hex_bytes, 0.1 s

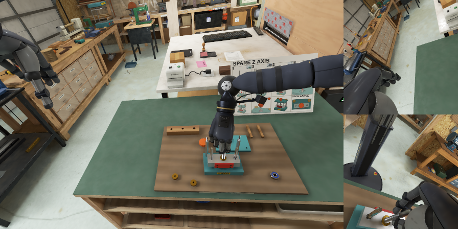R 130 496 366, 1 100 1, -36 1 -93, 4, tips 15 36 124, 23 54 125, 6 56 125, -10 40 61, -21 40 55. L -287 149 300, 0 100 0, 44 0 -90, 96, tips 15 12 123, 21 -106 124, 4 -106 125, -13 -107 122, -28 -104 102. Base. Camera 646, -9 64 76, 99 13 0

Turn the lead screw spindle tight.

8048008097FE803A88FFF7FF8117FA8008008008008008008008008007F78007EF800800800800800800000800800800800800800800800800800800800800800800800800800
